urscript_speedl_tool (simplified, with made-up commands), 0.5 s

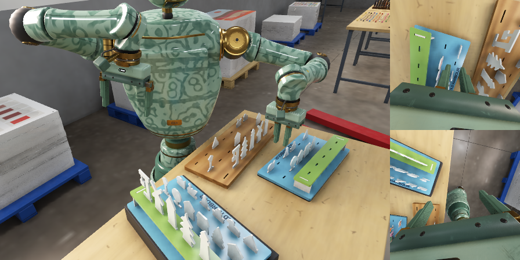R -194 315 653, -16 99 -3, -96 -15 25, 110. L 270 497 745, 0 100 0, -75 0 66, 22. Base. Camera 627, -2 52 86, 100 3 0

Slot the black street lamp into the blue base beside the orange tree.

right: speedl(in_tool([0.000, 0.000, 0.000, 0.00, 0.00, 0.00]), a=5)
right: rq_move(0)
left: speedl(in_tool([0.164, 0.181, 0.000, 0.00, -0.01, -0.09]), a=5)
left: rq_move(204)
set_base([0.000, 0.000, 0.000])
